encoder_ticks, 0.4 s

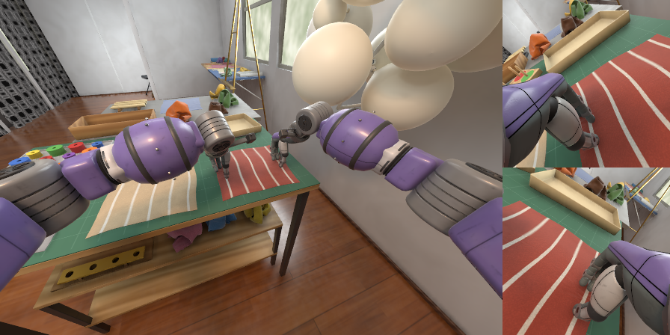R joints 114 26 -71 65 -114 59 -161, 726 -94 16, 1 8 -100, 94 35 3, 29, tips 14 17 124, 21 61 125, 4 61 125, -12 57 122. L joints 115 28 -78 89 42 -85 81, 664 89 16, 6 -6 -100, -94 -34 -3, 28, tips 14 -21 125, 21 -53 126, 4 -76 126, -12 -58 122. Torso joints 247. Base. Head 0 37. Camera 218 0 362, 80 0 -60, 0 -100 0
3347,2346,1242,2790,750,2715,212,29,14,17,124,21,61,125,4,61,125,-12,57,122,3361,2363,1157,3064,2524,1078,2970,28,14,-21,125,21,-53,126,4,-76,126,-12,-58,122,247,0,0,2048,2048,2471

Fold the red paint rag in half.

3342,2348,1241,2791,747,2709,214,21,15,18,124,21,53,125,4,56,125,-12,48,122,3357,2364,1154,3064,2518,1081,2973,0,18,-57,112,19,-33,117,4,-65,123,-12,-57,121,246,0,0,2048,2049,2471
